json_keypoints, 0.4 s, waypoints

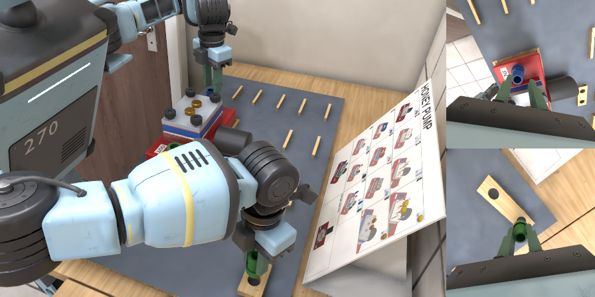R 597 -103 80, 0 0 -100, 86 -51 0, 23. L 320 351 139, 1 0 -100, 87 -50 0, 33. Base. Camera 678 -472 626, -29 73 -62, 93 38 1
{"right": {"points": [596.9, -102.3, 199.5, 577.9, -91.9, 79.5, 615.4, -113.8, 79.5]}, "left": {"points": [319.0, 350.0, 259.4, 343.0, 337.2, 139.6, 296.9, 363.8, 139.3]}, "base": [0.0, 0.0, 0.000]}

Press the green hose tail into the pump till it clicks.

{"right": {"points": [550.5, -63.5, 234.8, 534.7, -55.1, 114.9, 565.3, -73.0, 114.8]}, "left": {"points": [345.2, 339.5, 275.0, 368.8, 326.8, 155.0, 322.7, 353.4, 155.0]}}
